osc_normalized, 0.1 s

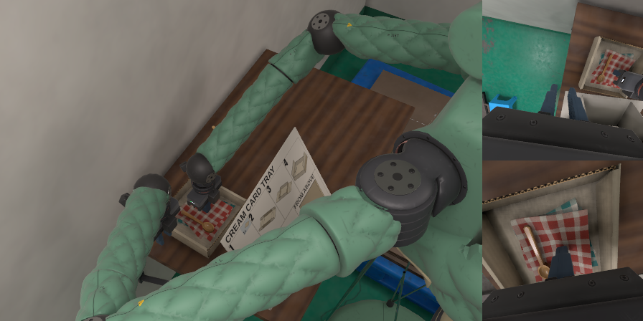R 619 276 29, 0 0 -100, 26 -97 0, 0. L 533 477 212, -1 -1 -100, 26 -96 1, 22. Base. Camera -150 799 1534, 45 -39 -81, -66 -75 -1

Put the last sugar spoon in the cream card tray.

[0.000, -0.006, 0.071, 0.000, 0.000, 0.000, 0.87, 0.000, 0.000, 0.000, 0.000, 0.000, 0.000, 0.61, 0.000, 0.000, 0.000]
